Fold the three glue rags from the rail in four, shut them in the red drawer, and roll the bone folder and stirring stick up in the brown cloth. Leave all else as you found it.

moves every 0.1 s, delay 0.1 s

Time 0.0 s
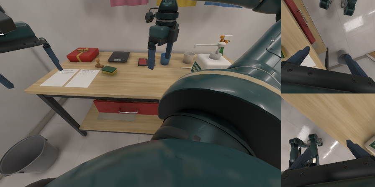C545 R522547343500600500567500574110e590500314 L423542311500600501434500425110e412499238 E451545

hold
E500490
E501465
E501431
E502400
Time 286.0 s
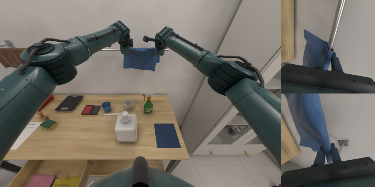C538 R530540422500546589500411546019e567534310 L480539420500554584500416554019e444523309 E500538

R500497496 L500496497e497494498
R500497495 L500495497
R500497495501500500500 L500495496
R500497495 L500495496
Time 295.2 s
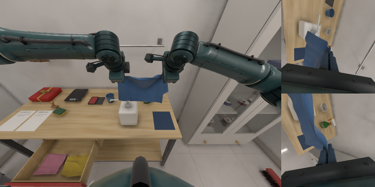C538 R530555354500574567500433574003e599537300 L480555354500574567500433574003e408512297 E500538

hold
hold
hold
hold
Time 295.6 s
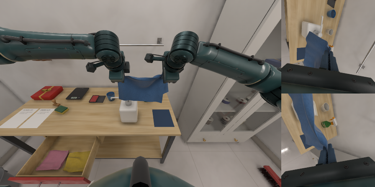C538 R530556354500574567500433574003e599537299 L480555353500575566500434575003e408511295 E500538

hold
hold
hold
hold
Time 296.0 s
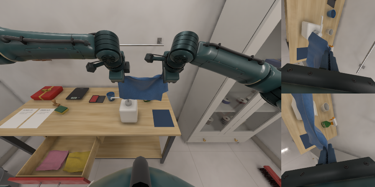C538 R530555354500574567500433574003e599537299 L480555354500575567500433575003e408512296 E500538

hold
hold
R500504500e500504500 L500504500e500504500
R500510500e500510500 L500510500e500510500
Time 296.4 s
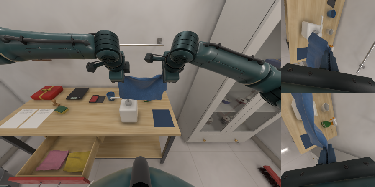C538 R530555354500574567500433574003e599537300 L480555354500575567500433575003e408512296 E500538

R500515500e500515500 L500516500e500515500
R500519500e500519500 L500519500e500519500
R500524500e501523500 L500524500e500523501
R500527500e501524500 L500527500e500524501
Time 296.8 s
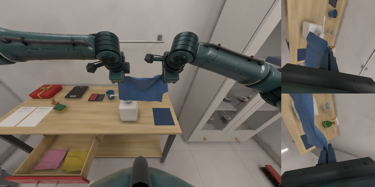C538 R530556354500574567500433574003e599537300 L480556353500575567500433575003e408512296 E500538

R500524500e501523500 L500524500e500522500
R500523500e500523500 L500523500e500522500
R500522500e500522500 L500522500e500522500
R500521500e500521500 L500521500e500522500
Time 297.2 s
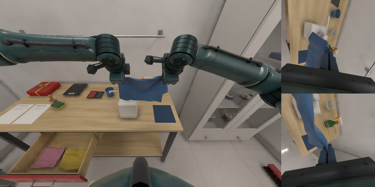C538 R530557354500574567500433574003e599538300 L480557354500575567500433575003e408512296 E500538

R500521500e500521500 L500521500e500522500
R500522500e500522500 L500521500e500522500
R500523500e500523500 L500522500e500522500
R500523500e500523500 L500523500e500522500
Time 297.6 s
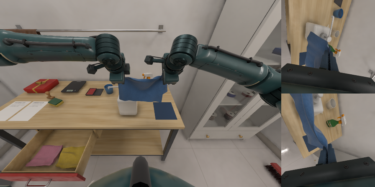C538 R530557354500574567500433574003e599538299 L480557354500575567500433575003e408512296 E500538

R500520500e500521500 L500521500e500521500
R500520500e500520500 L500521500e500521500
R500520500e500520500 L500520500e500521500
R500521500e500521500 L500521500e500521500
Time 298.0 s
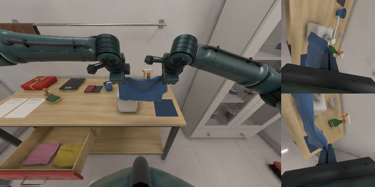C538 R530557354500574567500433574003e599537299 L480557354500575567500433575003e408512296 E500538

R500521500e500521500 L500521500e500521500
R500521500e500521500 L500521500e500521500
R500521500e500521500 L500521500e500521500
R500520500e500521500 L500520500e500521500
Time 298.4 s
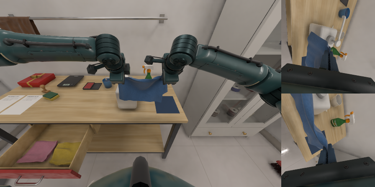C538 R530557354500574567500433574003e599538299 L480557354500575567500433575003e408512296 E500538

R500519500e500520500 L500519500e500520499
R500516500e499519500 L500516500e500519498
R500510500e499513500 L500510500e500513499
R500504500 L500504500
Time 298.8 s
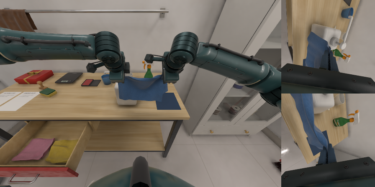C538 R530555354500574567500433574003e599536299 L480555354500575567500433575003e408511296 E500538

hold
hold
hold
hold
hold
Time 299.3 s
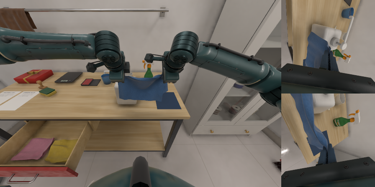C538 R530556354500574567500433574003e599537300 L480555354500575567500433575003e408512296 E500538

hold
B500501500
B501503500
B501506500
B500510500
B500512500
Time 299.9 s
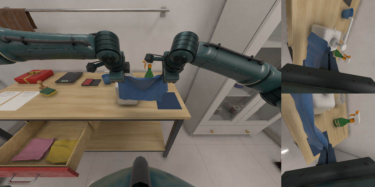C538 R530556354500574567500433574003e599537299 L480555354500575567500433575003e408512296 E500538

B500515500
L500500500 B500517500
B500520500
B500522500
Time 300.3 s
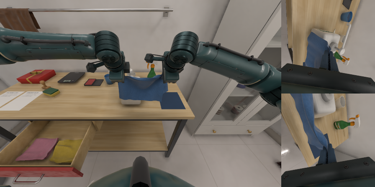C538 R530556354500574567500433574003e599537300 L480555354500575567500433575003e408512296 E500538

B500525500
B500527500
B500529500
B500530500
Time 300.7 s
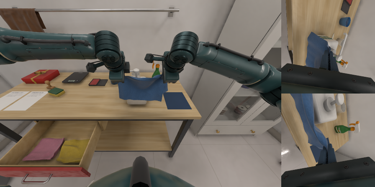C538 R530556354500574567500433574003e599537300 L480555354500575567500433575003e408512296 E500538

B500532500
B500534500
B500536500
B500537500
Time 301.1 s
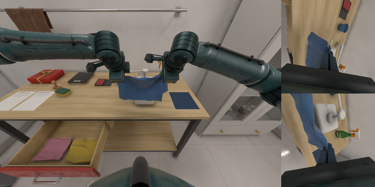C538 R530556354500574567500433574003e599537300 L480555354500575567500433575003e408512296 E500538

B501539501
B501540501
B500540500
B500541500
